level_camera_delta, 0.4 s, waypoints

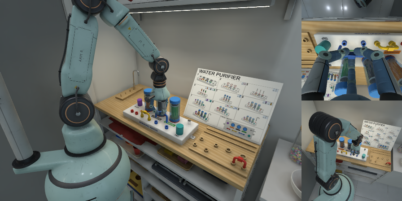R 27 464 716, 2 100 0, -32 1 95, 13, tips 0 -15 145, 13 7 145, -13 7 146. Base. Camera 591, -3 48 88, 100 5 0

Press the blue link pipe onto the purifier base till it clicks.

R497503507501500501487t500508496i490498496m512491493 B500500500
